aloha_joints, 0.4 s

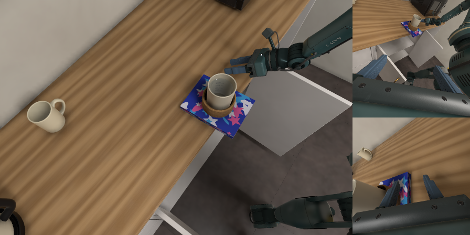R joints 16 131 -86 119 -69 -38 29, 266 -626 972, 80 -34 -49, -54 -77 -35, 56. L joints 75 39 -41 92 -55 89 -27, 439 92 1197, -19 -84 -51, -97 9 21, 110. Torso joints 391. Camera 485 -162 1625, -1 -42 -91, -99 13 -5
[1.315, 0.685, -0.721, 1.612, -0.964, 1.549, -0.480, 1.00, 0.277, 2.282, -1.495, 2.082, -1.212, -0.671, 0.502, 0.51, 0.391]

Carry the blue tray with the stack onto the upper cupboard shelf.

[1.315, 0.685, -0.720, 1.612, -0.964, 1.549, -0.480, 1.00, 0.407, 2.324, -1.797, 2.242, -1.385, -0.950, 0.701, 0.51, 0.391]
